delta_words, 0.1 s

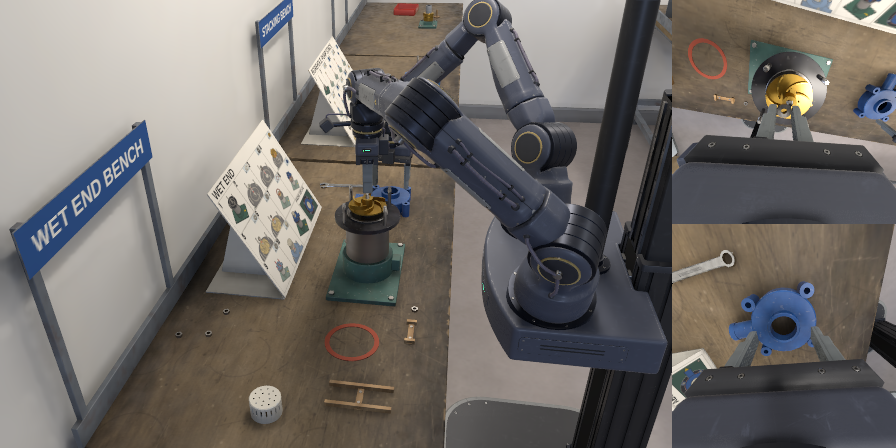R 128 808 1544, 0 100 0, 96 0 -28, 76. L 51 642 1220, 0 100 -1, 7 1 100, 21. Base. Camera 888, -2 52 85, 100 3 0

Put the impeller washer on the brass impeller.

R right 0 L left 1 down 4 away 10 tipaway 0 close 3 B500500500
